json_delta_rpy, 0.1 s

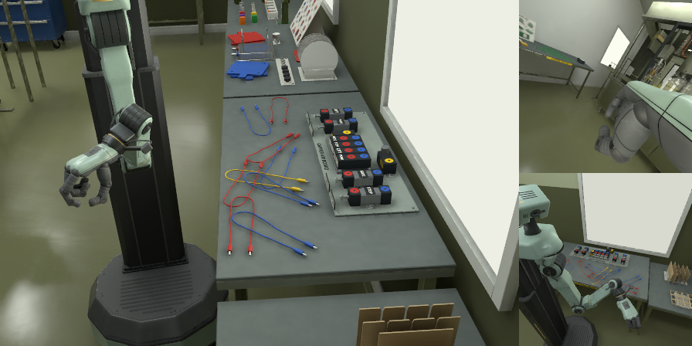R 554 -97 173, 31 -26 -91, 40 -83 38, 9, tips 22 36 128, 23 76 130, 8 53 89, -14 49 80. Base. Camera 1723 152 906, -85 15 -51, 19 98 -4

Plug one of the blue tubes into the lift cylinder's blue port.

{"base": {"forward": 0.1, "left": 0.0, "turn_left": 2.5}}
